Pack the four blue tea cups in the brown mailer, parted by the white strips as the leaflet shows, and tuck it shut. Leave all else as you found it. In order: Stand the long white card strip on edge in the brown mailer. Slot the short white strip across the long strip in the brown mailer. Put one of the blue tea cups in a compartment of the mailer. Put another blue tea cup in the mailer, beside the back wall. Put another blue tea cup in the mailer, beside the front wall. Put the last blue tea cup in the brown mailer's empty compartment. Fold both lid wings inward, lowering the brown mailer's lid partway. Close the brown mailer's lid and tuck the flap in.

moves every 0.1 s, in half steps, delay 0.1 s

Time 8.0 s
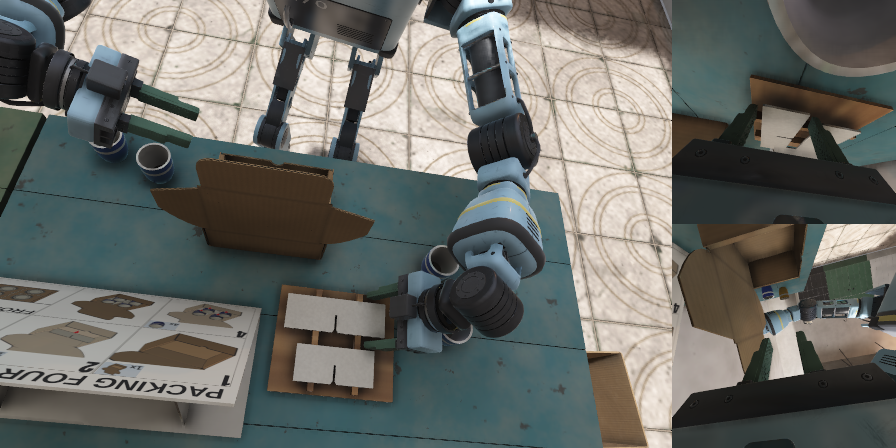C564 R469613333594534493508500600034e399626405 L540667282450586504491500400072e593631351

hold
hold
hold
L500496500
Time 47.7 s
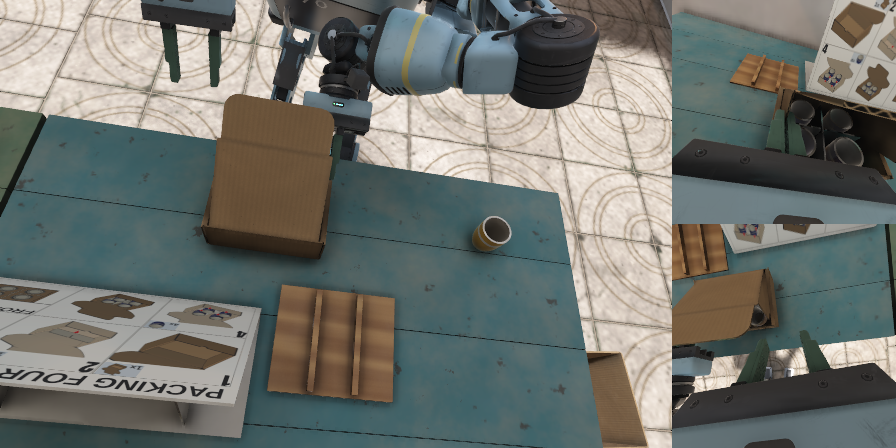C564 R465615357499592462400499501044e400593407 L518643335493545411400500508002e585585353

R584476457503508500500e581458450
R606500465498508501500e591474443
R613518475497508500500e589488448
R594524483496506498500e573494462
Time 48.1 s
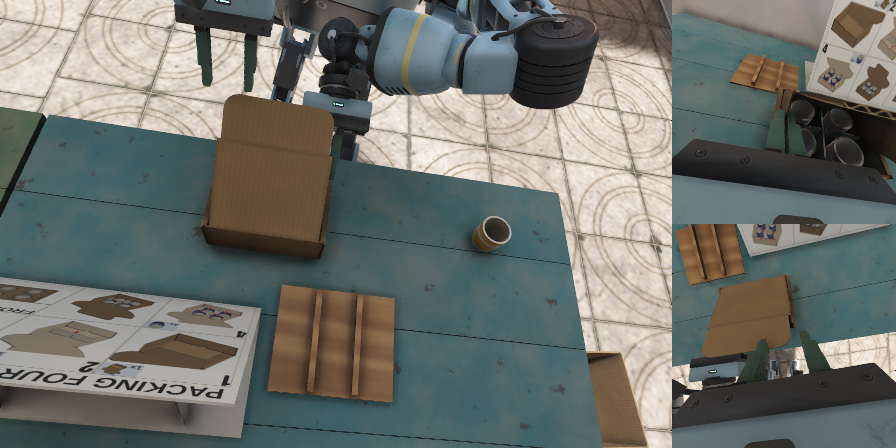C564 R482609349497595468400499505044e417583397 L518643335493545411400500508002e585586353

R564520492
R531510497499502498500
hold
hold
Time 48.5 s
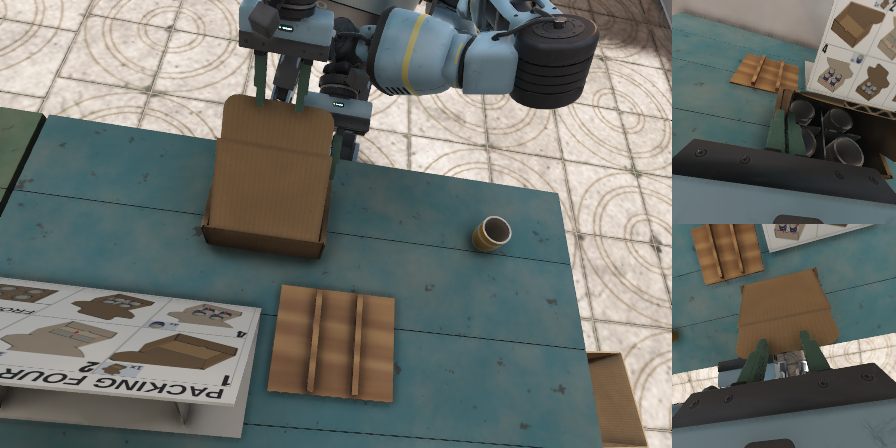C564 R497613346497594466400500508044e429582391 L518643335493545411400500508002e585585353

hold
R500500500
R501502504
R499502514
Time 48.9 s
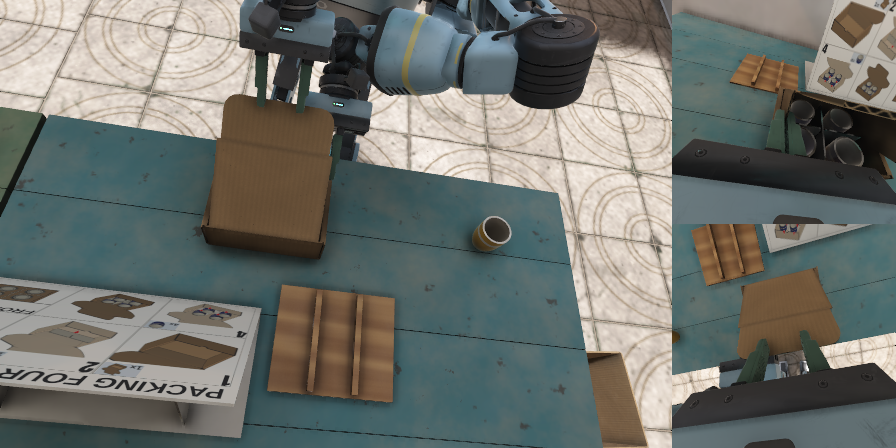C564 R497613346497594466400500509044e429582391 L518643335493545411400500508002e585585353

R497504521
R497510521
R500516518
R500518516
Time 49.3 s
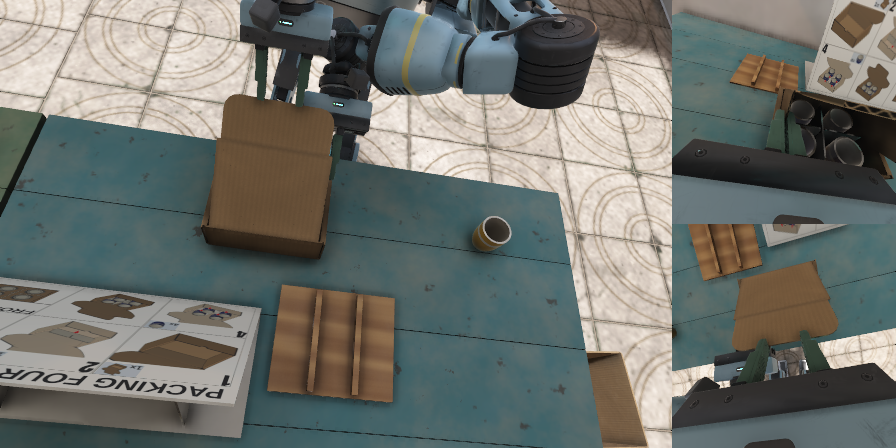C564 R497615351497594466400500508044e427582391 L518643335493545411400500508002e585585353

R500514513
hold
L500500500500500500512
hold
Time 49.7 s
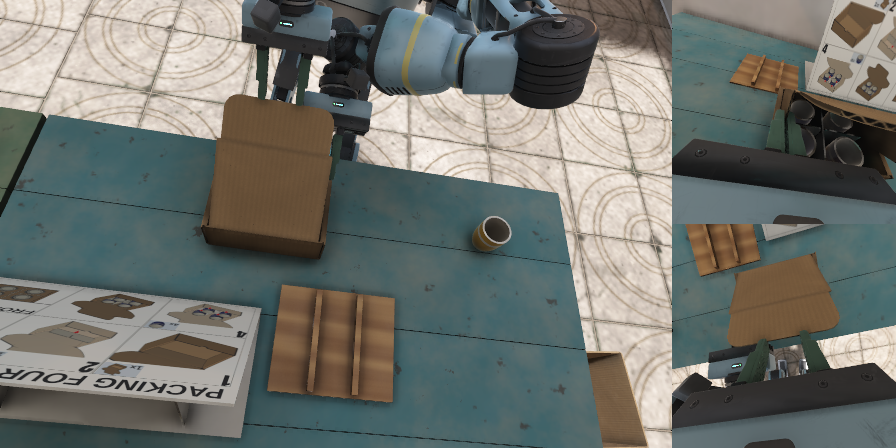C564 R497617353497594466400500509044e426583391 L518643335493545411400500508002e585586353

hold
hold
L501498504
L501492517
L505486527
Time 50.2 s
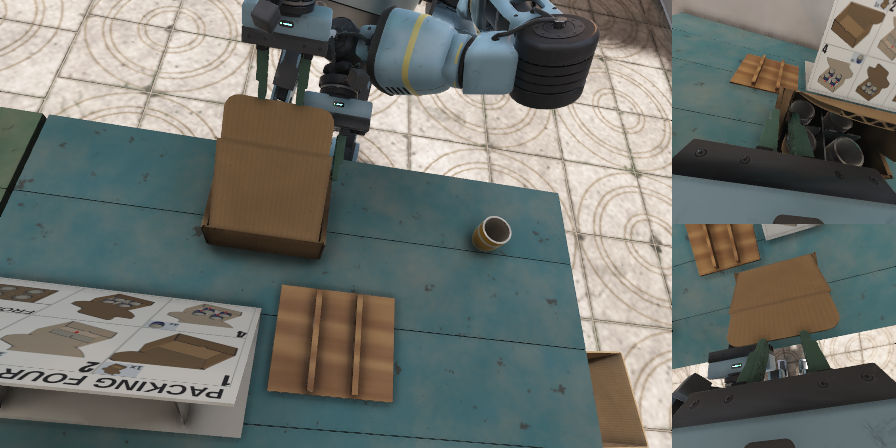C564 R497617353497594466400500509044e426583391 L518642335493545411400500508014e585585353

L512486527500496497500
L525488520500492494500
L543492511500488494500e511486507
L552498493502490496500
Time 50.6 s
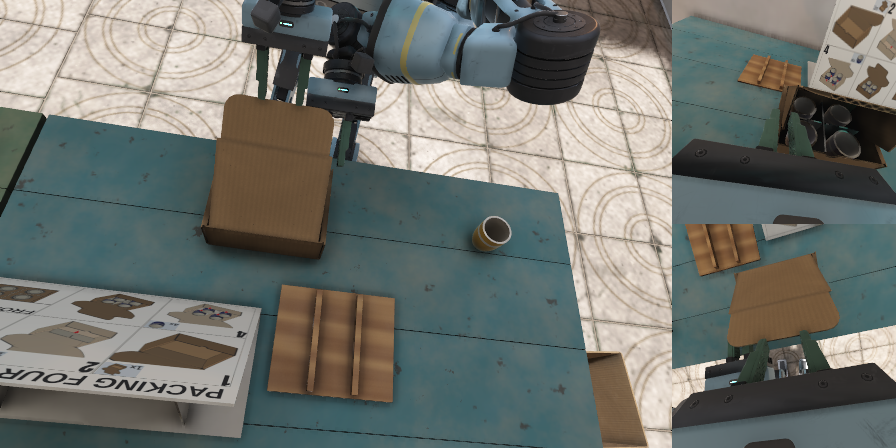C564 R497617353497594466400500509044e426583391 L521640341496545411400502506014e584584354

L546506471506500498500
L536514446513512502500
L527518417523526509500
L514514402533536511500
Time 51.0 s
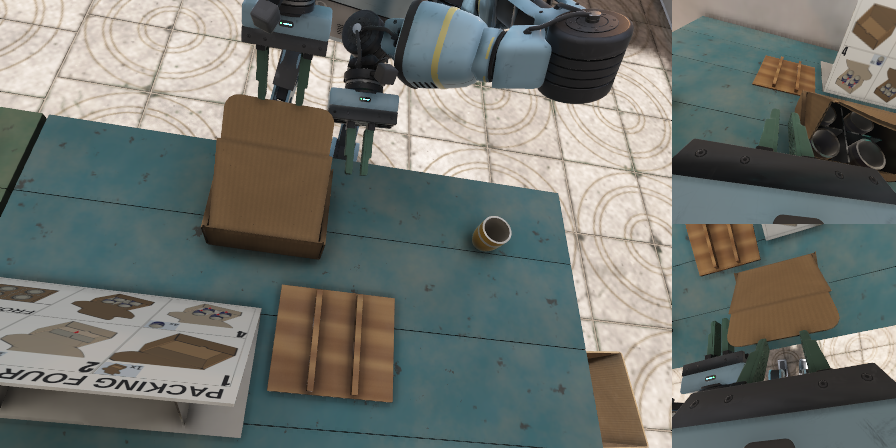C564 R497617353497594466400500508044e426584391 L530640337498549413400503504014e599584356

L491506403537544513500e609540536
L467496415539548514515
L446488436537546516500
L427480454536544517539e479526481
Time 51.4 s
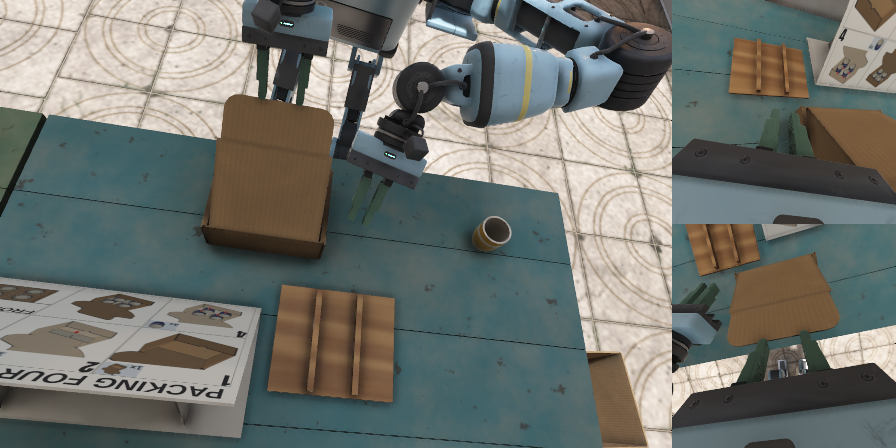C564 R497617353497594466400500509044e426583391 L529643315467569436407488534018e622591362

L413480472537546516500e453548464
L407488487538548517537
L403494501538548517500
L408502512537548516534
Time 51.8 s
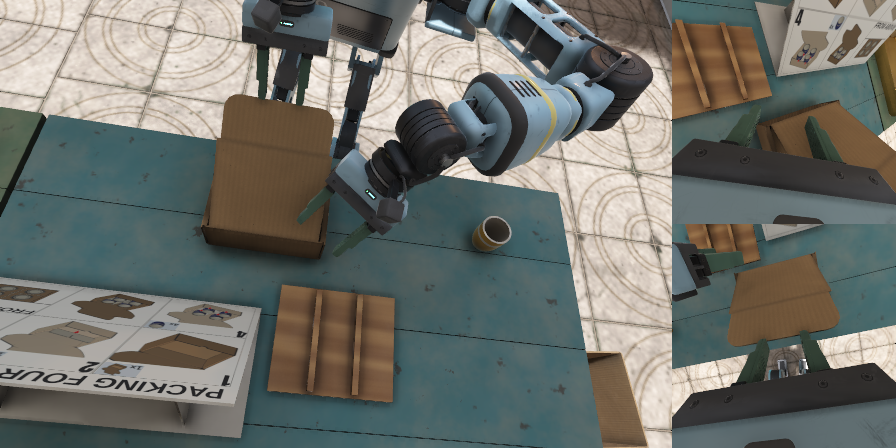C564 R497617353497594466400500509044e426583391 L511639308442577472426464556070e613598356

L423514524534544516500
L444524530530536514500
L469528529518522509500
L489526528507510505500
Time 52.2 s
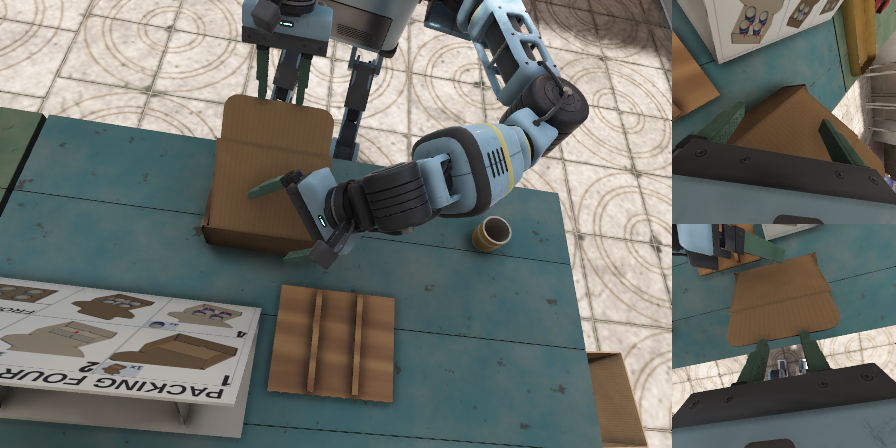C564 R497617353497594466400500509044e426583391 L495641312431571513451441564104e595610350

L499520524
R500502500 L501514517
R501504502
R500508503
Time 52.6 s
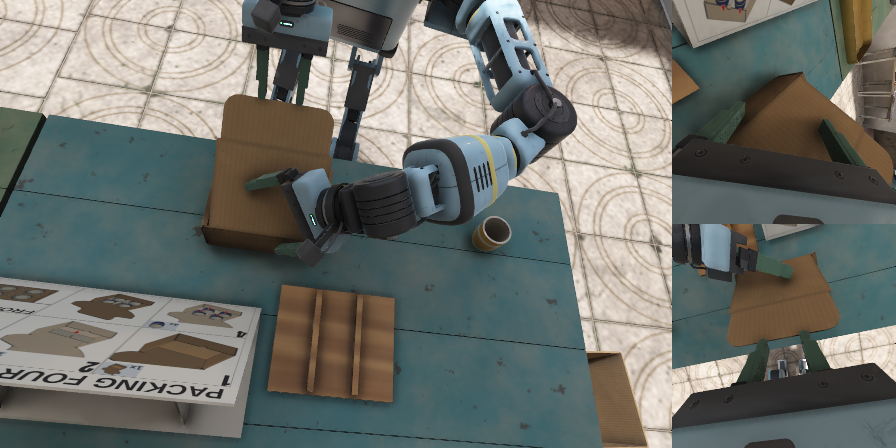C564 R497617353497594466400500509044e426583391 L493646317430569518455438564104e595613350

R501514507499500498500
R501518510497500500500
R501522510494500500500 L500502500
R502524509490500501500
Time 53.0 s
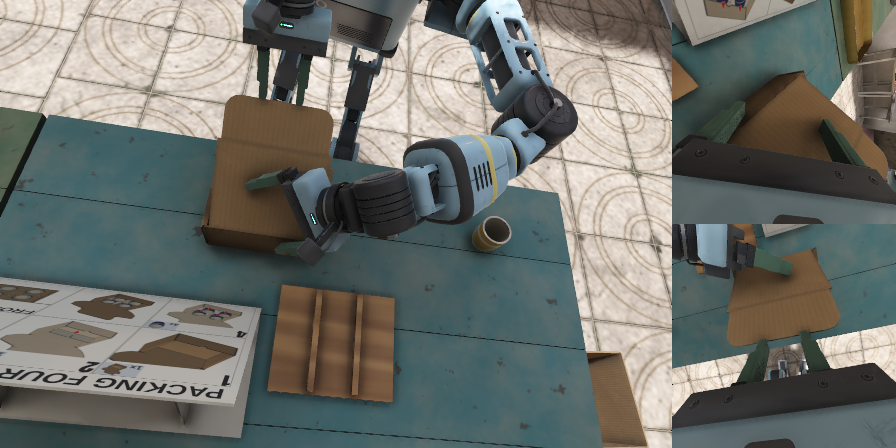C564 R497619355497594465400500509044e425584391 L493646317430569518455438564104e596614350

R501528507487500500500
R500532506483500501500 L500500500502500499500
R500536503480500501500 L500502500
R500540500482500500500
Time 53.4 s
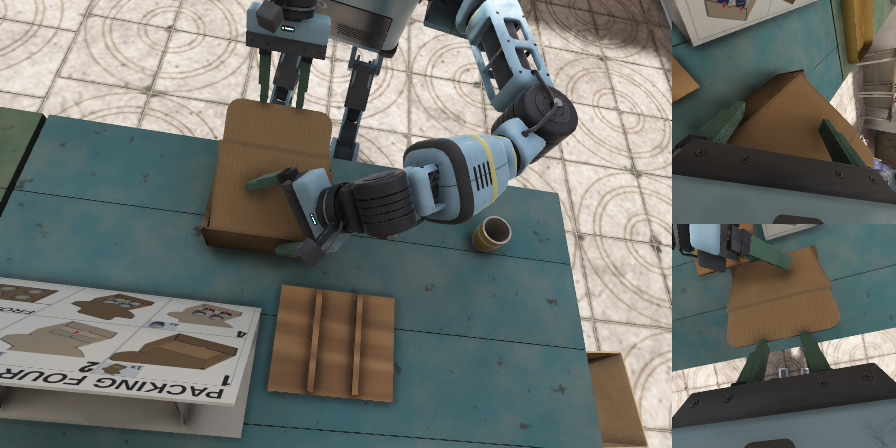C564 R497625357496590456400500509044e423586392 L494646317431570518454438564105e596613350

R500542494484500500500 L500504503
R498542488483500501500e497514497 L498506504
R499542483483500501500e499514496 L498508507e499496498
R497538481484500500500 L498510507
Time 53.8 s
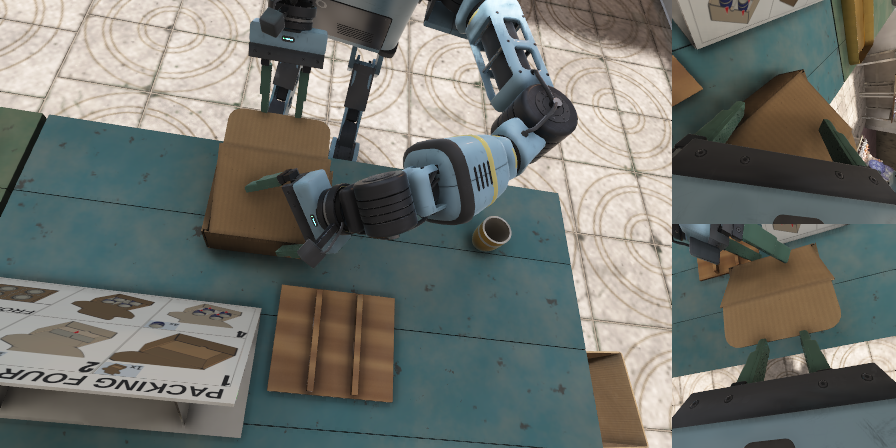C564 R497633358495583445400500509044e423589391 L494646316431570517454439565105e596614350

R497534479487500500500 L498510507
R497530479488500502500 L498512507
R497526479493500501500 L498512504
R496522477 L498512504503500497500
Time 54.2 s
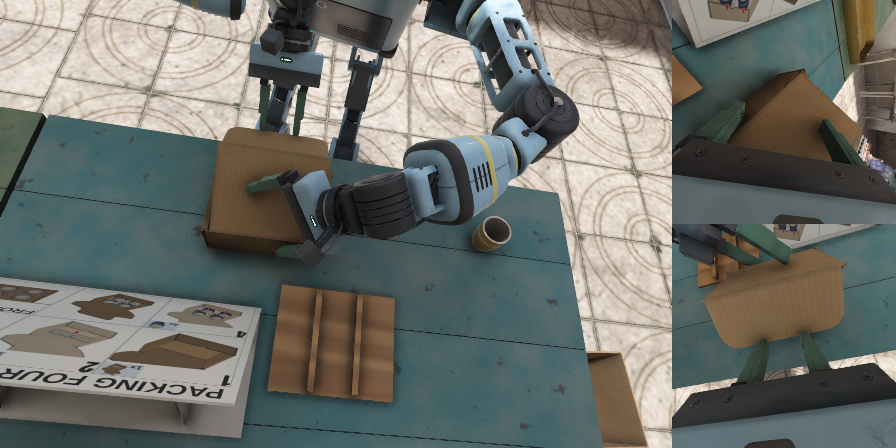C564 R497640354495577437400500508044e423593390 L494647317431570517454439565105e596613350

R496518474 L498510504
R498516476 L500510506502502496500
R497514479 L500512506
R497510481
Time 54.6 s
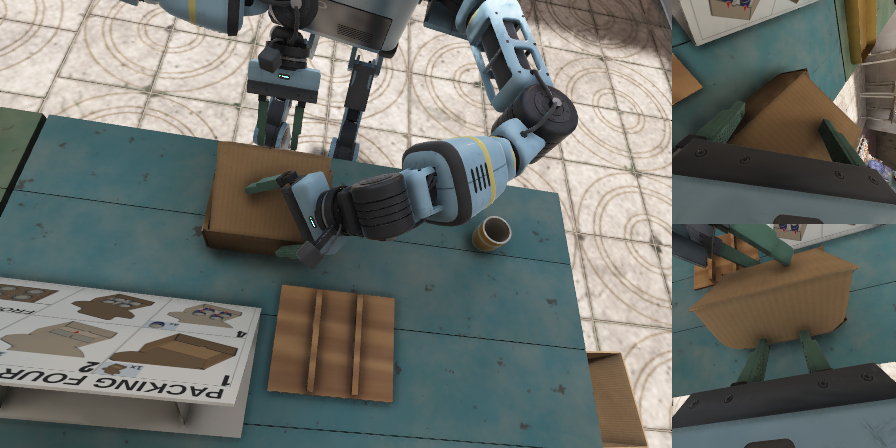C564 R496644350495577436400500508044e422596389 L494648317431570518454439564104e595613350

R498506486
R498502488 L500510506500502497500
hold
hold
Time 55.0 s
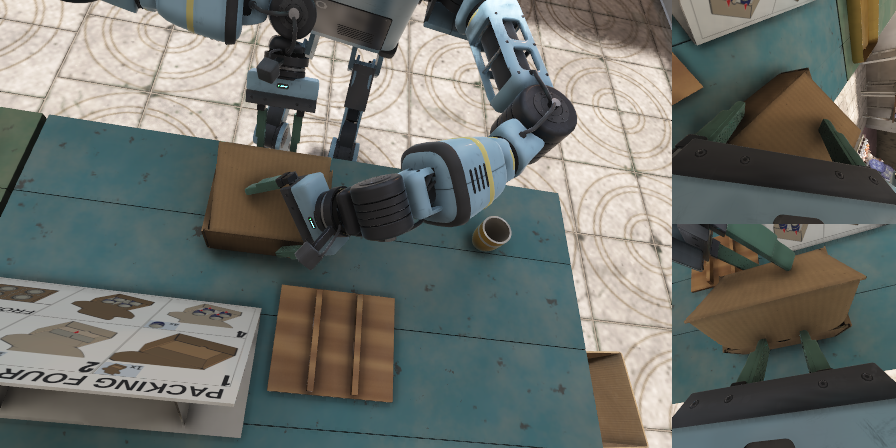C564 R496646347495577436400500508044e422598389 L494649317432571518454439564104e595613350

R500502497
R500502494500502500500
R501502492 L500506503
R502500490 L500506503503500497500
